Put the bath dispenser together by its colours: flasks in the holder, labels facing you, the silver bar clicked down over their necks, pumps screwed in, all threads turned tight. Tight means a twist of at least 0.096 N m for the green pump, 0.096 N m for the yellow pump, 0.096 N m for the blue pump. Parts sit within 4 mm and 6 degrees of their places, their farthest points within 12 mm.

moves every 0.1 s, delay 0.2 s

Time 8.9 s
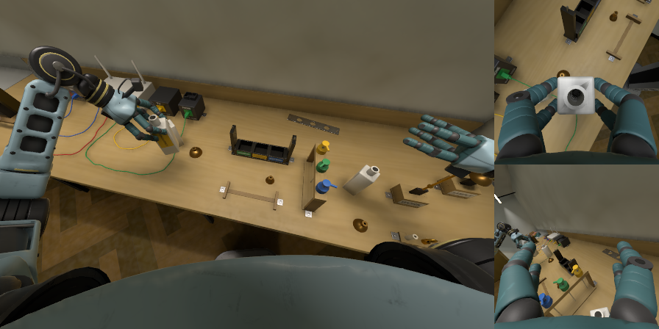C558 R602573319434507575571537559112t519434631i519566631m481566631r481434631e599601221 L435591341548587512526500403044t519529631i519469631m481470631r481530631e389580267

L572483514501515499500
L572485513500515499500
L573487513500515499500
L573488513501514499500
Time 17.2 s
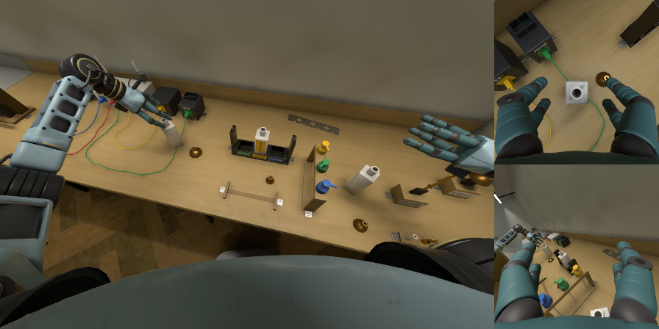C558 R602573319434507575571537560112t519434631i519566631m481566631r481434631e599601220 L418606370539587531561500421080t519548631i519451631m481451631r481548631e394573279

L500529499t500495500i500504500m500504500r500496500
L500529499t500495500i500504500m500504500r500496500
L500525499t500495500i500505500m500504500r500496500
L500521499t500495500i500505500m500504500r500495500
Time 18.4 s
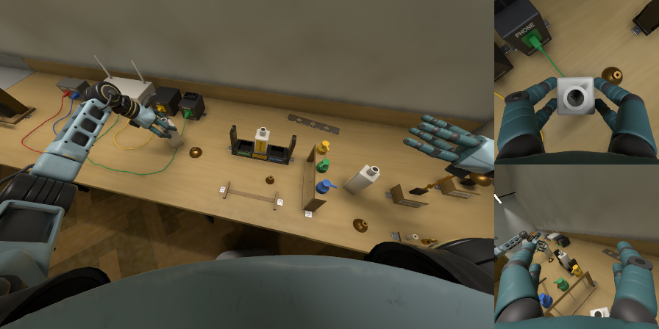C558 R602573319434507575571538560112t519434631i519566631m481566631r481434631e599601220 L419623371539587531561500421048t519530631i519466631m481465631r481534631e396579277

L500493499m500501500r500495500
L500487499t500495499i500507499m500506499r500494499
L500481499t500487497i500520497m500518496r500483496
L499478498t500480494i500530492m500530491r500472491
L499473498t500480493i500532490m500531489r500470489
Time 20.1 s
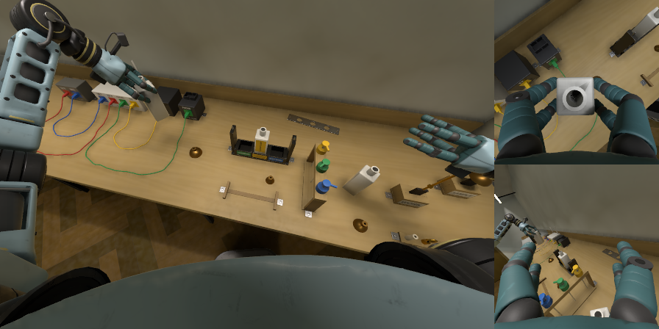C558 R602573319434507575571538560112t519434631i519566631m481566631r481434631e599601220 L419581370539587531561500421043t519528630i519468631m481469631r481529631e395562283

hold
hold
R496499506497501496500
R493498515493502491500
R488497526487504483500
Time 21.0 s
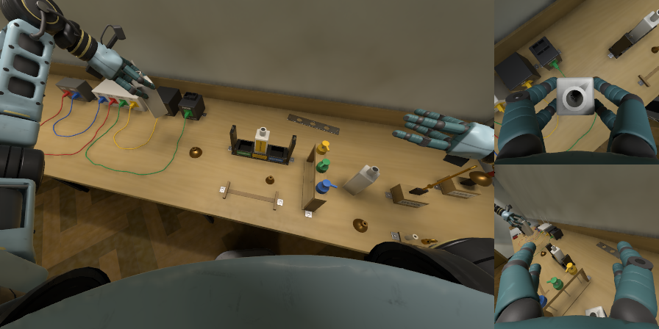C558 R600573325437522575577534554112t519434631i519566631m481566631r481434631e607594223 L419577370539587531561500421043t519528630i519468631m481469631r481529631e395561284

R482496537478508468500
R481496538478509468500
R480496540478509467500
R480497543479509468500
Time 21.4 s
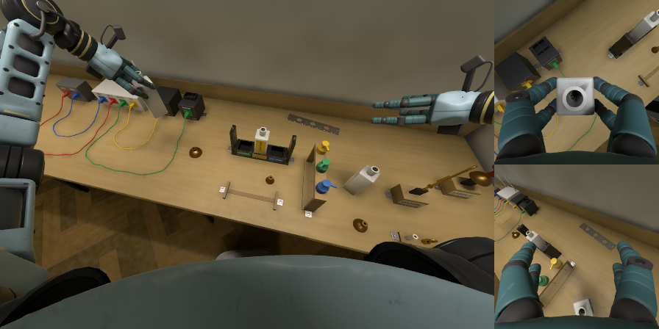C558 R595573337457559568589518542112t519434631i519566631m481566631r481434631e622573234 L419577370539587531561500421043t519528630i519468631m481469631r481529631e395561284

R480497545481508470500
R481498540485506475500
R484497532490504482500e469450555
R490498519495503489500
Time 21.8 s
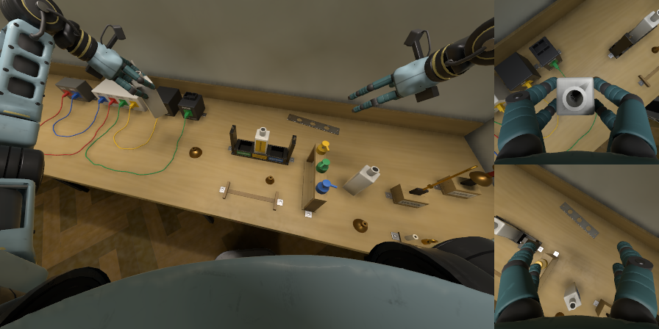C558 R589573353493587550595490531112t519434631i519566631m481566631r481434631e624543258 L419577370539587531561500421043t519528630i519468631m481469631r481529631e395561283

hold
hold
R500499499
hold
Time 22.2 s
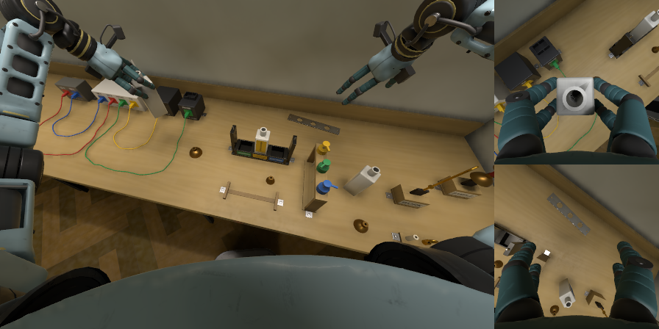C558 R585573361509591541593478529112t519434631i519566631m481566631r481434631e617530271 L419578370540587531561500421043t519528630i519468631m481469631r481529631e395561283

hold
R500498499 L499498499
R500492499e499492501 L500492498e503495502
R501483498e499483501 L500483498e503487502
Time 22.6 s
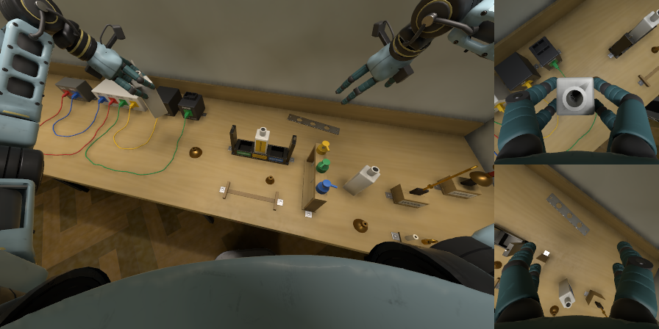C558 R585573361510591541593477528112t519434631i519566631m481566631r481434631e617530271 L419577370539587531561500421043t519528630i519468631m481469631r481529631e395561283

R500474498e498475502 L501474498e503478502
R500468498e498472502 L500468498e503472503
R500469499e498472502 L500469498e502471502
R500472499e499473502 L500472499e502473502
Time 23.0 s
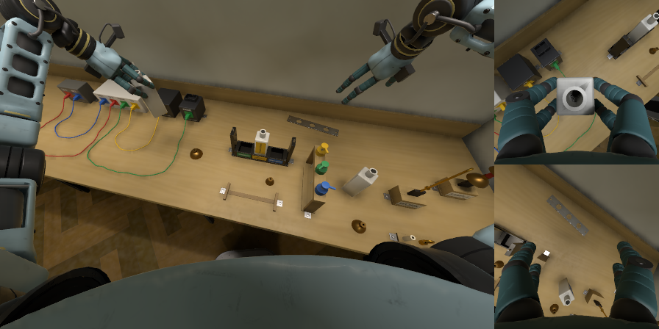C558 R585572361510590541593477528112t519434631i519566631m481566631r481434631e617529271 L419577370540587531561500421043t519528630i519468631m481469631r481529631e395561283

R500474499e499473502 L500474499e501473501
R500474499e499473502 L500473499e501473501
R500473498e499473502 L500473498e501473501
R500473498e499473502 L500472498e501473501
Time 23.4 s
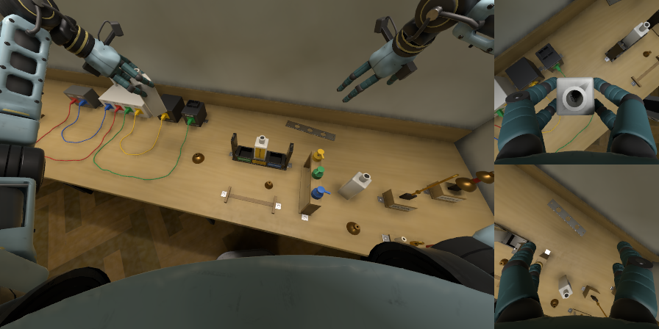C558 R585571361510590541593477528112t519434631i519566631m481566631r481434631e616528271 L419576370540587531561500421043t519528630i519468631m481469631r481529631e396560284

R499476498e499474502 L500476498e501475501
R500483499e499478502 L500483499e501480500
hold
R500497499
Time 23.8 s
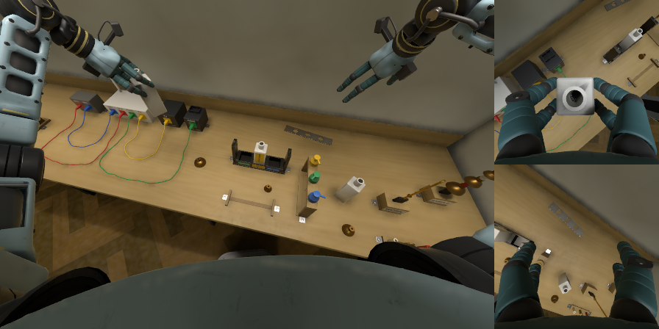C558 R585571361510590541593477528112t519434631i519566631m481566631r481434631e617529271 L419576370539587531561500421043t519528630i519468631m481469631r481529631e396561284

hold
hold
hold
hold
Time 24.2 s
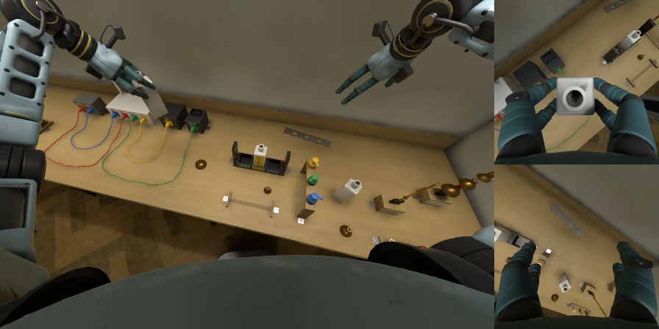C558 R585573361510591541593477528112t519434631i519566631m481566631r481434631e617529271 L419577370539587531561500421043t519528630i519468631m481469631r481529631e395562283

B500494495
B500483487
Lt500482495m500531489 B499470477
B498459469
B497450462
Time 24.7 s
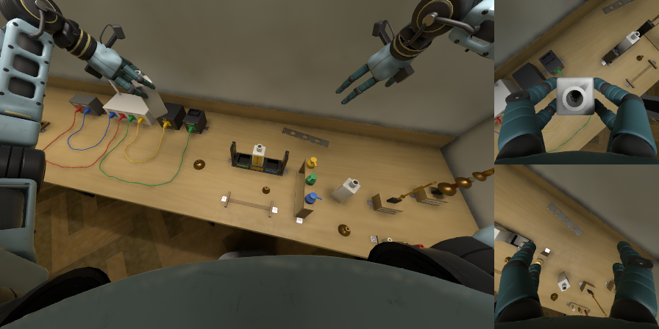C558 R586572361510590542593476528112t519434631i519566631m481566631r481434631e619529271 L419578370540586531561500421043t519528630i519468631m481469631r481529631e398561284

B497444458
B497441455
B497441455
L497500497 B497444457
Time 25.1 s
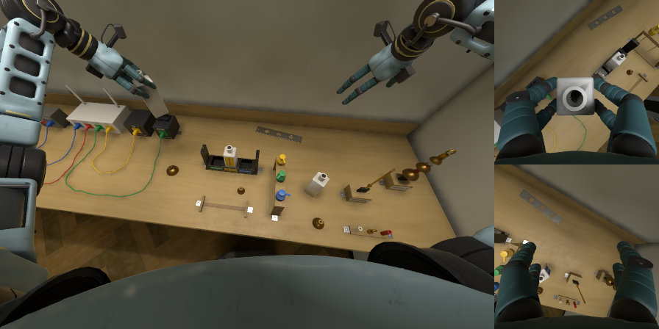C558 R586573361510591541593477528112t519434631i519566631m481566631r481434631e621530268 L420577370540587530561500421043t519528630i519468631m481469631r481529631e400561285

B497449461
B497457466
B498467474
B499479483
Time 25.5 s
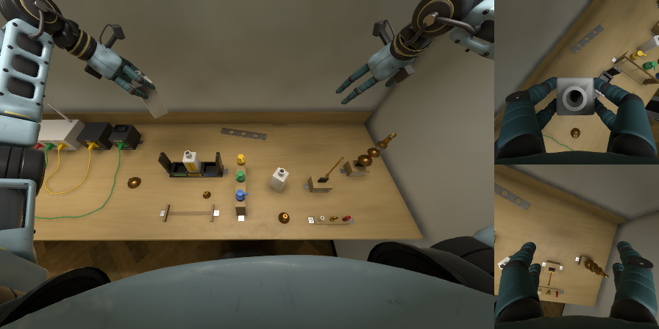C558 R585573361509591541593477529112t519434631i519566631m481566631r481434631e619529269 L419577370539587530561500421043t519528630i519468631m481469631r481529631e398562284

B500491493
hold
hold
hold
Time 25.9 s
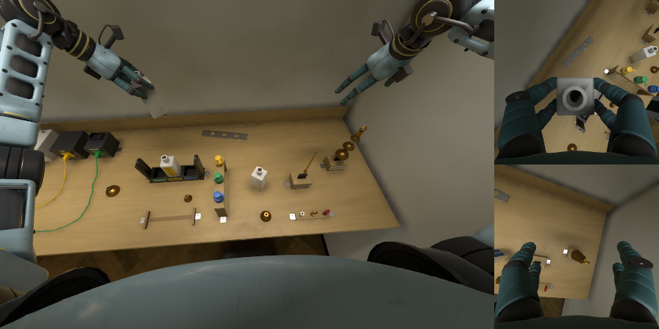C558 R584573361509591542593478529112t519434631i519566631m481566631r481434631e614529271 L417577370539587531561500421043t519528630i519468631m481469631r481529631e393562283

hold
hold
hold
hold
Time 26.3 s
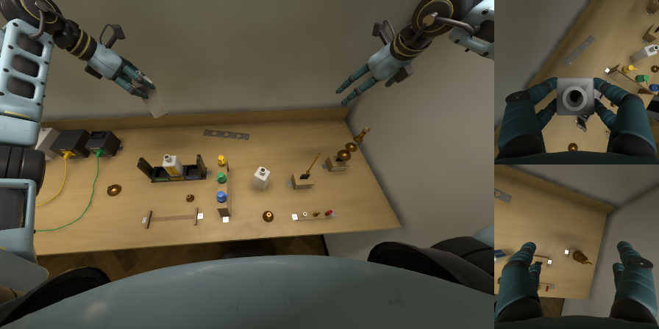C558 R585572361510590541593477528112t519434631i519566631m481566631r481434631e618529271 L419577370540587531561500421043t519528630i519468631m481469631r481529631e396562283

hold
hold
hold
hold
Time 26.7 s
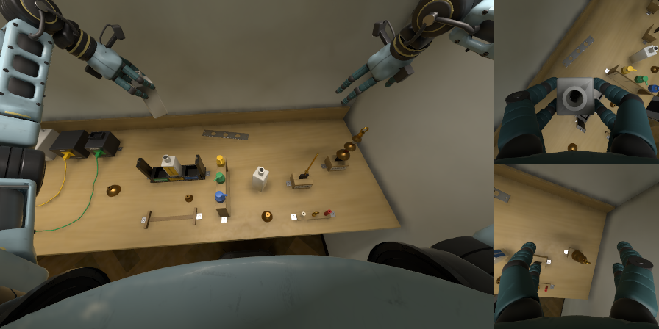C558 R585572361509591541593477528112t519434631i519566631m481566631r481434631e616529271 L419577370539587531561500421043t519528630i519468631m481469631r481529631e395562283

hold
L501500495500494500500
L500502491500487500500
L501506486500477500500
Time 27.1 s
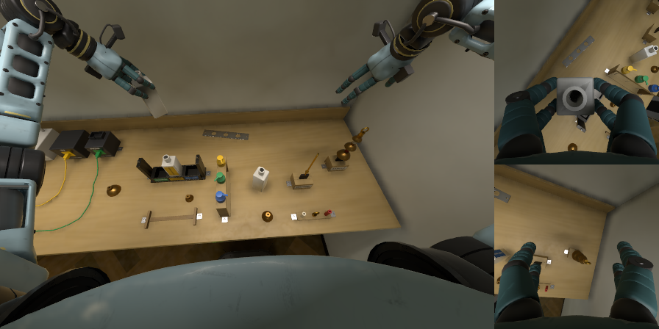C558 R585572361510590541593477528112t519434631i519566631m481566631r481434631e617529271 L419577370539587531561500421043t519528630i519468631m481469631r481529631e395562283

L501509483500470500500
L502513482500464500500
L502515483500461499500
L503516485500459499500
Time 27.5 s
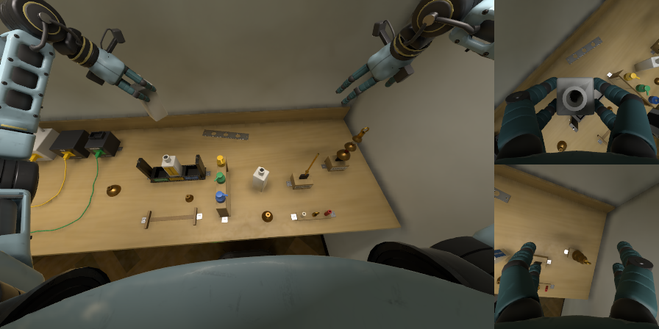C558 R585572361510591541593477529112t519434631i519566631m481566631r481434631e617529271 L419579367532587538577500436043t519528630i519468631m481469631r481529631e391565278

L503516486500459499500
L503516487500459500500
L502516487500459500500
L503515488500459500500e510512507
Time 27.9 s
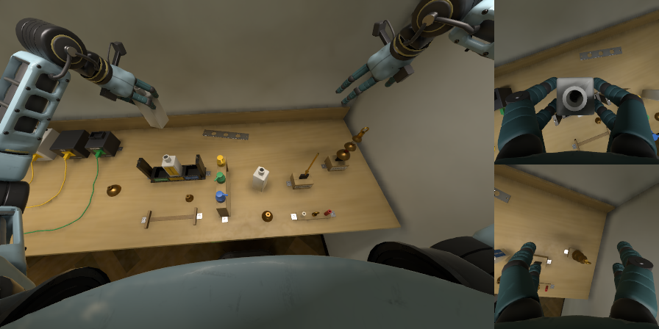C558 R585572361510591541593477528112t519434631i519566631m481566631r481434631e617529271 L419584363512587548597500477043t519528630i519468631m481469631r481529631e387569271

L503515488500459500500
L503515488500458500500
L502516488500458500500e513502515
L502516488500458500500e511492517
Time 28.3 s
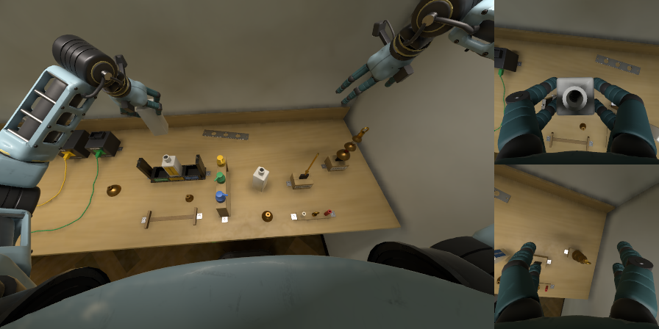C558 R585572361510591541593477528112t519434631i519566631m481566631r481434631e617529271 L419589359491587549598500518043t519528630i519468631m481469631r481529631e389572272

L502515488500459500500e509484518
L502515487500459500500e510482519
L501514486500459500500e512482519
L501514485500458500500e513482519
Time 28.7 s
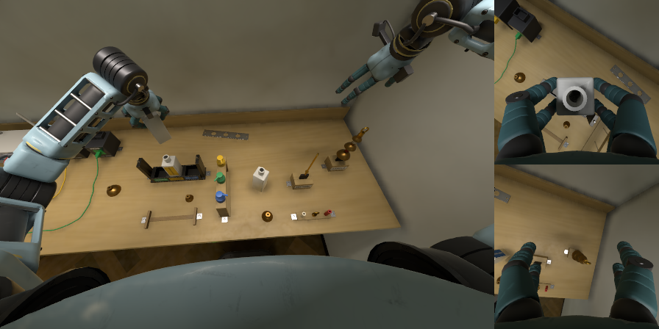C558 R585572361510590541593477528112t519434631i519566631m481566631r481434631e616529271 L420596355467587537575500566043t519528630i519468631m481469631r481529631e392571277

L501513484500458500500e513483517
L501512482500460500500e512481516
L500510480500462500500e509482512
L500507481500469500500e507486509
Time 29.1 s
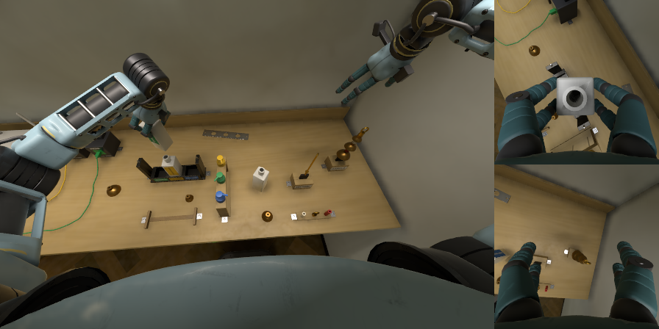C558 R585572361510590541593477528112t519434631i519566631m481566631r481434631e616529271 L420600351455587521542500591043t519528630i519468631m481469631r481529631e396565283

L500503484500476500500e504489505
L500501489500486500500e503492504
hold
hold
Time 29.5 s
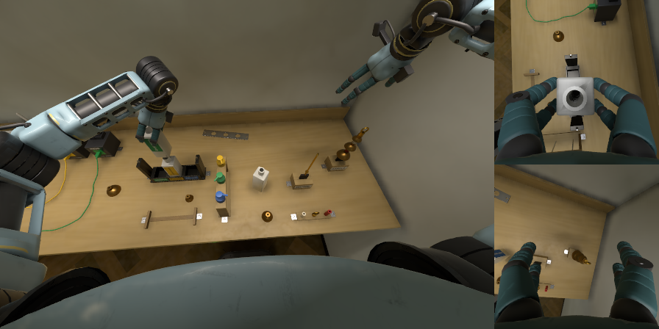C558 R585572361510590541593477528112t519434631i519566631m481566631r481434631e616529271 L420604344450587500499500600043t519528630i519468631m481469631r481529631e398560286

L499499499500499500500
hold
hold
L491501498500501500500e495497496
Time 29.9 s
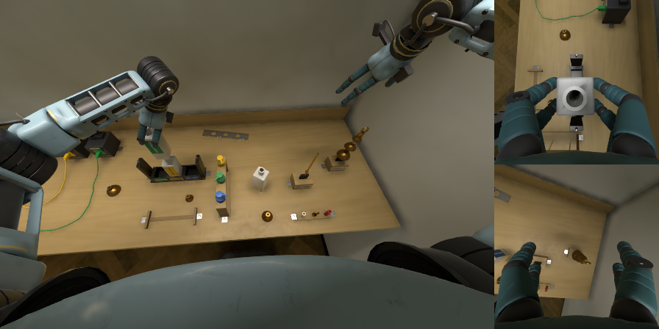C558 R585572361510591541593477528112t519434631i519566631m481566631r481434631e616529271 L420604343450587496493500600043t519528630i519468631m481469631r481529631e398559286

L480504497e489491492
L464509496500502500500e482484487
L454516496499502499500
L457531496
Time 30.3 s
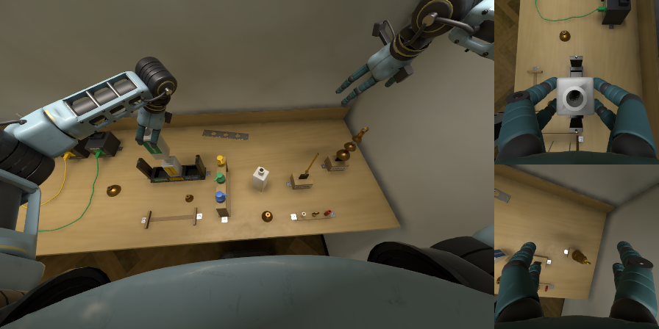C558 R585572361510591541593477528112t519434631i519566631m481566631r481434631e616529271 L419604343450586496493500600043t519528630i519468631m481469631r481529631e396558285

L467546497
L482557498
L492561498
L499554499
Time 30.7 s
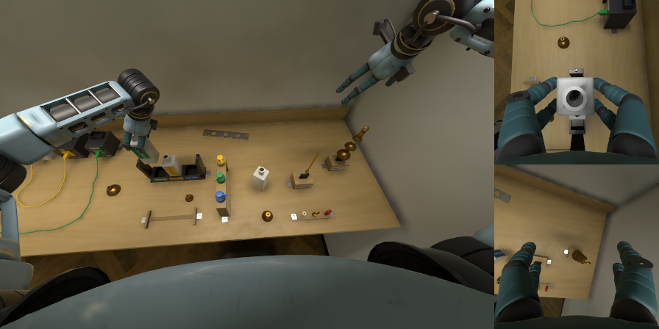C558 R585572361510590542593477528112t519434631i519566631m481566631r481434631e617529271 L404613342451587496495502600043t519528630i519468631m481469631r481529631e391556280

L501544498501500500500
L501531498
L500523498
L500520499
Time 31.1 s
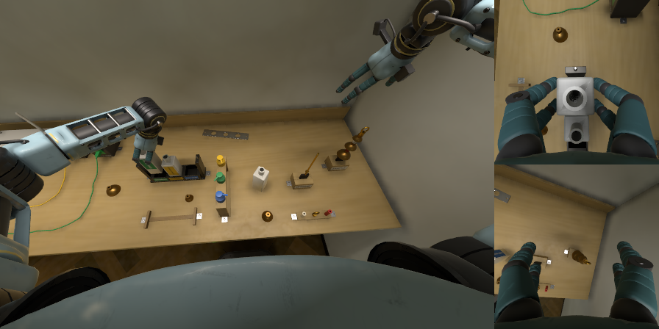C558 R585572361510591541593477528112t519434631i519566631m481566631r481434631e616529271 L402631342450587496495502600043t519528630i519468631m481469631r481529631e392563280

L500521499
L501522499
L500520499
L500514498
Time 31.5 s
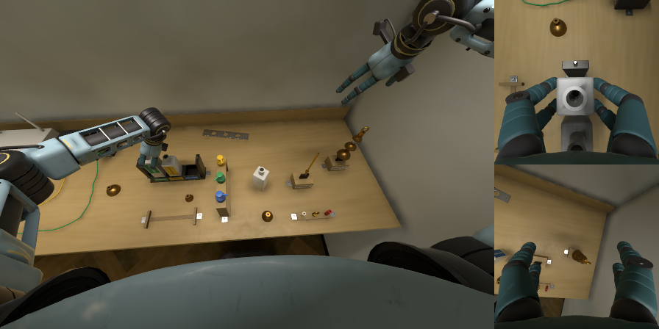C558 R585572361510590542593477528112t519434631i519566631m481566631r481434631e617529271 L402639342450587496495501600043t519528630i519468631m481469631r481529631e394566281

L500507499
hold
hold
hold
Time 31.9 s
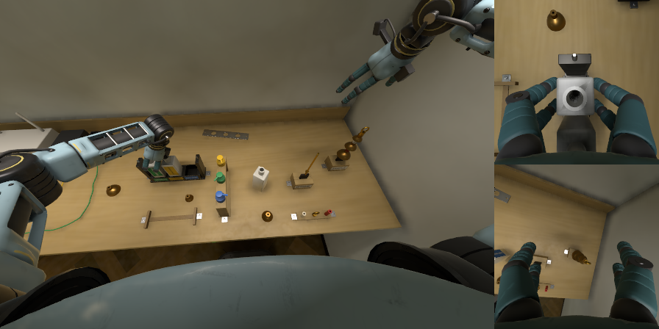C558 R585572361510591541593477528112t519434631i519566631m481566631r481434631e616529271 L402645342450587496495501600043t519528630i519468631m481469631r481529631e395569281

hold
L500501499t500491498i500516496m500516496r500485496
Lt500501500i500501500m500501500r500501500
Lt500502500i500498500m500498500r500502500
L500498499t500504500i500496500m500496500r500504500
L499488499t500511500i500490500m500490500r500510500
L499475499t500512500i500490500m500490500r500511500
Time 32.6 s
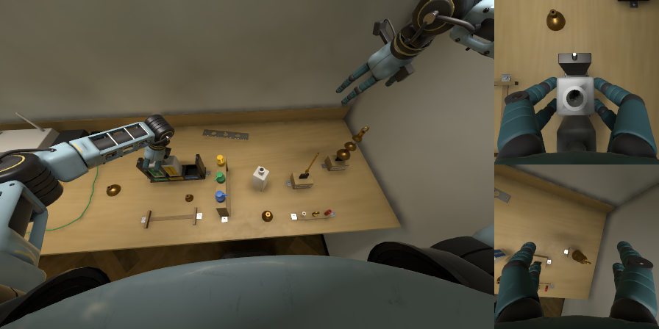C558 R585572361510590541593477528112t519434631i519566631m481566631r481434631e616529271 L402645342450587497495501600047t519530631i519466631m481467631r481531631e395569281

L499458498501500499500t500508500i500495500m500494500r500508500
L499443498503501498500r500503500
L497433499508502494500i500501500m500501500
L494428501513503489500
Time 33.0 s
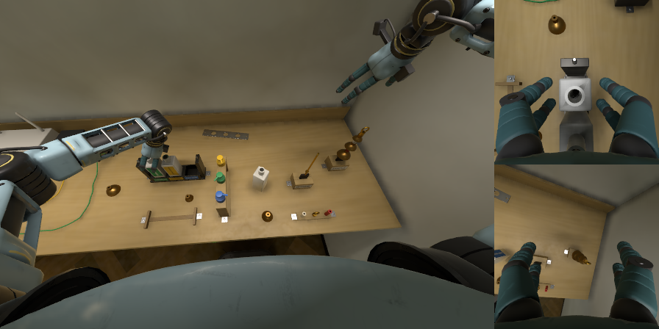C558 R585572361510591541593477528112t519434631i519566631m481566631r481434631e616529271 L402638342451587497495501600067t519541631i519458631m481458631r481540631e393566280

L490426503518504485500i500501500e468471462
L488425504520505483500e470473458
L487427505521505482500e474477457
L487432506520505483500e480482462
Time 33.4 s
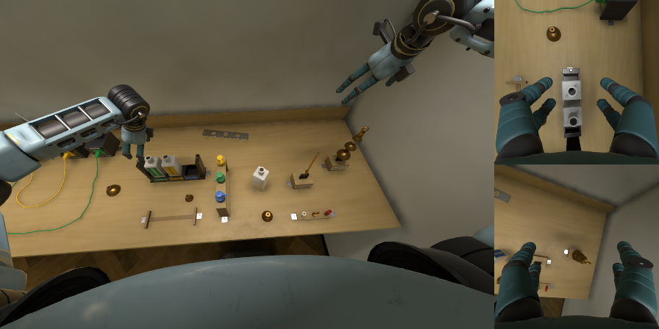C558 R585572361510591541593477528112t519434631i519566631m481566631r481434631e616529271 L402619342458590507497491600067t519541631i519458631m481459631r481541631e384557271

L487446507517504486500
L488461507513503490500
L491478505508502494500
hold
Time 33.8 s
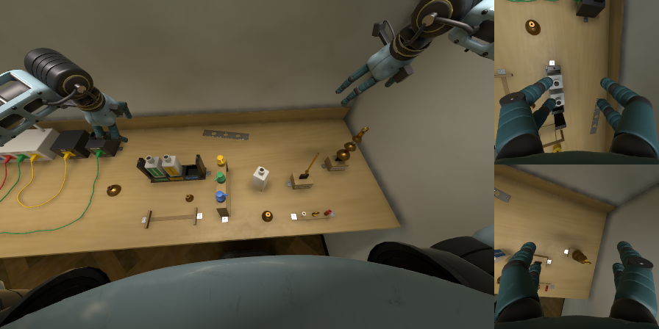C558 R585572361510591541593477528112t519434631i519566631m481566631r481434631e617529272 L398594346479592533499466594067t519541631i519458631m481459631r481541631e377551259

hold
hold
hold
R500501498 L500501499
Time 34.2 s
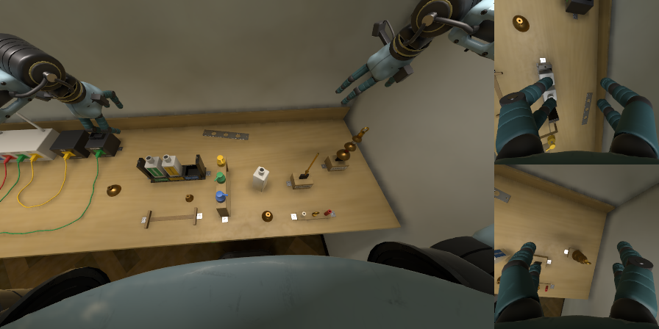C558 R585572361510591541593477528112t519434631i519566631m481566631r481434631e617529271 L395588347485591540499460592066t519541631i519458631m481459631r481541631e375550255

R500507499e499507501 L500507499e501508502
R500516499e499516501 L500516499e501517502
R500526499e499525501 L500525499e501525502
R500532499e500529501 L500532499e500530501
R500532499e500529501 L500532499e500529501
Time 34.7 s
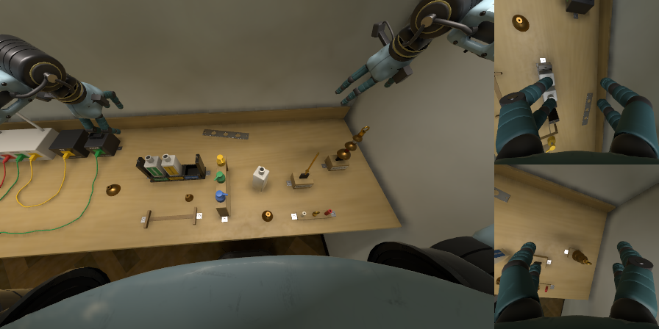C558 R585573362510590541593477528112t519434631i519566631m481566631r481434631e617529272 L395589347484591540499460592066t519541631i519458631m481459631r481541631e375550255

R500530499e500528501 L500530498e500528501
R500526498e499526501 L500526498e500527501
R500527498e499527501 L500527498e501528502
R500525498e499527501 L500525499e501528502
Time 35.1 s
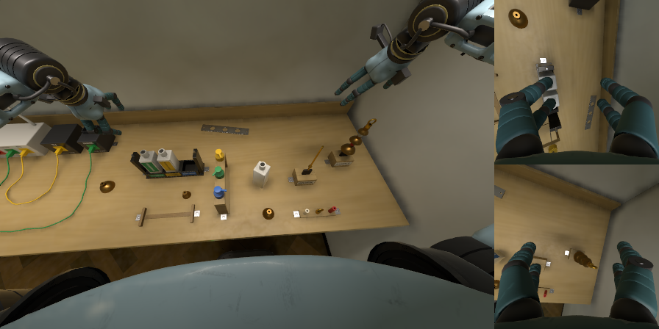C558 R585574361510590541593477528112t519434631i519566631m481566631r481434631e617531271 L395590347485591539499460592066t519541631i519458631m481459631r481541631e375551255

R500520499e499525502 L500520499e501526503
hold
hold
hold
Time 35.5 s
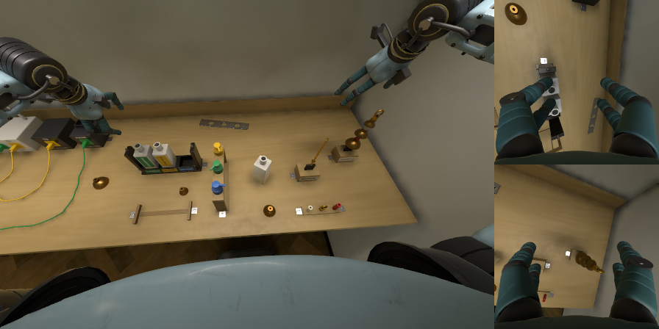C558 R585574361510590541593477528112t519434631i519566631m481566631r481434631e617531271 L395590347484591539499460592066t519541631i519458631m481459631r481541631e375551255

hold
L510500497500500501500t500507501i500494500m500493500r500507500
L521501496499501501500t500509501i500491500m500491500r500509500
L537502494498503503500t500507500i500492500
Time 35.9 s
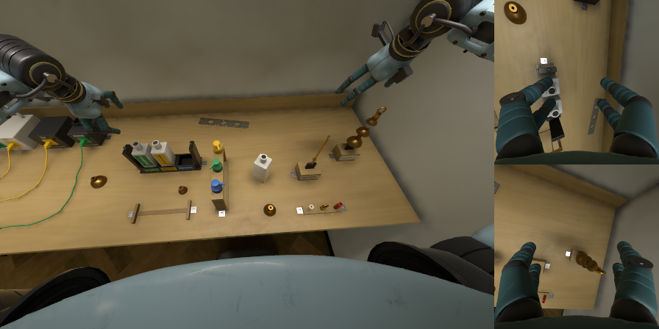C558 R585573361510590542593477528112t519434631i519566631m481566631r481434631e617530272 L395589347484591540499460592066t519541631i519458631m481459631r481541631e375551255

R501500499 L550502492497505503500
L560503490496506504500
L566504489496507505500
L568505489496507505500e521499539
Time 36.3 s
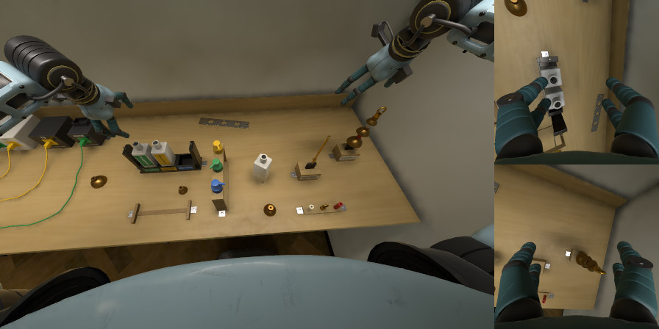C558 R585573362510590541593477528112t519434631i519566631m481566631r481434631e617530272 L405589346483591538502461592083t519550631i519451631m481451631r481549631e377551259

L569506489495508506500e525499541
L568507488495508506500e531497544
L568507488494508506500
L568508488494508505500
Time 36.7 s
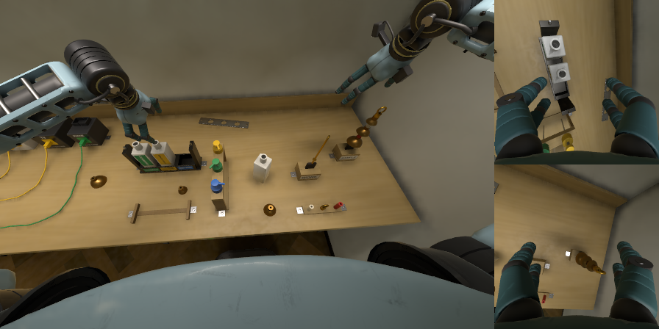C558 R585573361510590541593477528112t519434631i519566631m481566631r481434631e617530272 L427591343481591536512466593083t519550631i519450631m481450631r481550631e383551271

L568508488494509505500
L568509488494509505500
Re499500502 L568509488494509505500e554491536
L568510489494509505500e559483532
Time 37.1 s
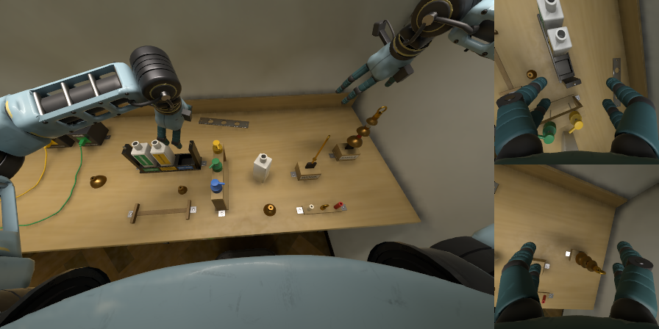C558 R585572361510590541593477528112t519434631i519566631m481566631r481434631e616530271 L450593339477592531522474594083t519550631i519450631m481450631r481550631e396550285

L567510489494509505500e562480527
L566511489494509505500e564488522
L566511488494509505500e567491517
L566512488494509504500e567492511
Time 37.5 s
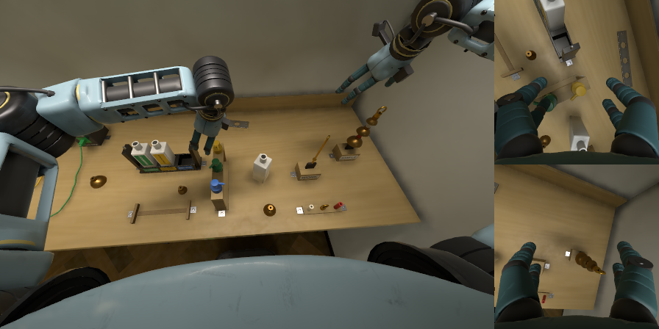C558 R585572361510590541593477528112t519434631i519566631m481566631r481434631e616530271 L470596336474593527532482593083t519550631i519450631m481450631r481550631e415546296

L566513489495509504500
L563515489495508504500
L558515490495508503500
L546515491495507503500
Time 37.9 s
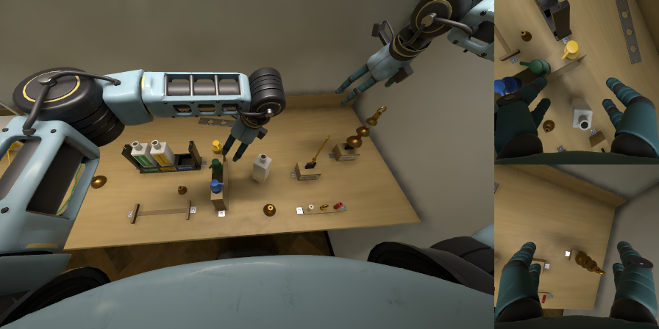C558 R585573361510590541593477528112t519434631i519566631m481566631r481434631e616530271 L495601332470593523543492590083t519550631i519450631m481450631r481550631e437543301

L532514494496506502500
L517509496
hold
L501501499
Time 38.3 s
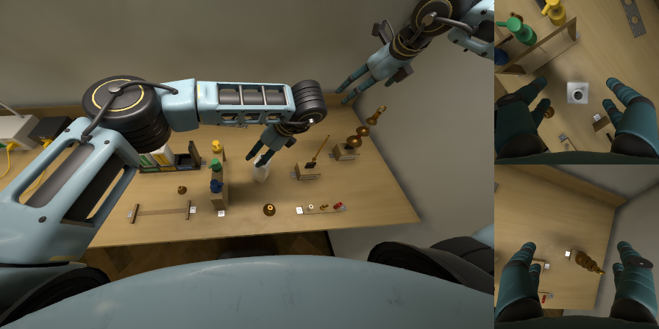C558 R585573361510590541593477528112t519434631i519566631m481566631r481434631e616530271 L512606329467592520551500586083t519550631i519450631m481450631r481550631e455546299

hold
hold
hold
hold
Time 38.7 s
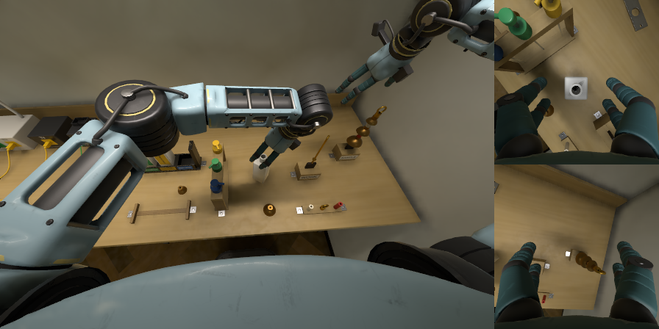C558 R585572361510590541593477528112t519434631i519566631m481566631r481434631e616530271 L514607329468593519552500585083t519550631i519450631m481450631r481550631e458547299

hold
L497500499
hold
hold
hold
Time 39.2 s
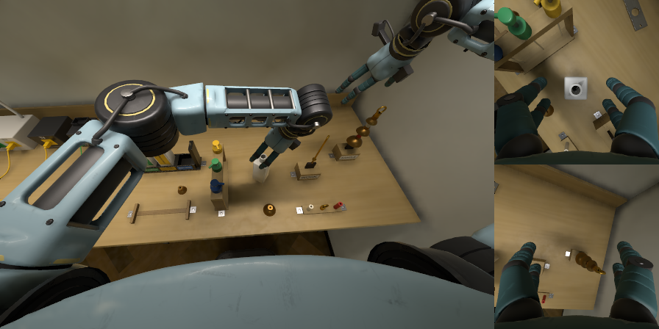C558 R585572361510591541593477528112t519434631i519566631m481566631r481434631e616530271 L514607329468593520552500585083t519550631i519450631m481450631r481550631e458547299

hold
L499506499t500495500i500505500m500504500r500495500
L499513499
L499521498t500494500m500504500r500495500
L499526498t500495500i500505500m500504500r500495500
